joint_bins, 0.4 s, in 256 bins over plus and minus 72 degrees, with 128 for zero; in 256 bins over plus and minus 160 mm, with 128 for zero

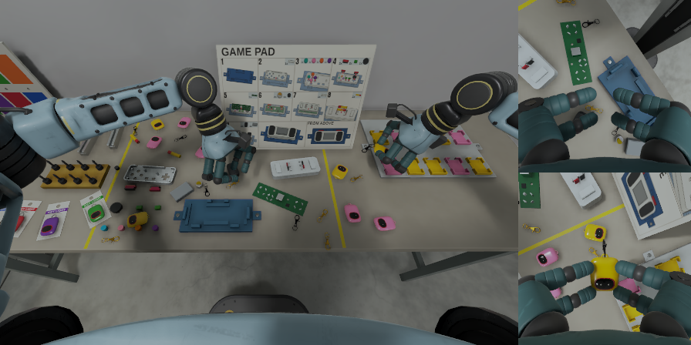R joints 73 76 -77 105 98 -72 49, 475 -308 876, 14 31 -94, 92 -39 1, 22, tips 19 -19 107, 19 19 107, -19 18 107, -19 -18 106. L joints 81 35 -88 96 108 -82 23, 411 53 869, -33 -29 -90, -80 59 10, 18, tips 19 17 109, 19 -17 109, -19 -16 109, -19 16 109. Torso joints 633. Base. Head 0 56. Camera 124 -1 1320, 56 0 -83, 0 -100 0

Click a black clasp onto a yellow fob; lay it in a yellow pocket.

133 119 128 91 117 108 169 17 128 128 128 128 128 128 128 128 128 128 128 128 124 124 124 122 121 131 110 40 128 128 128 128 128 128 128 128 128 128 128 128 128 128 128 128 128 128
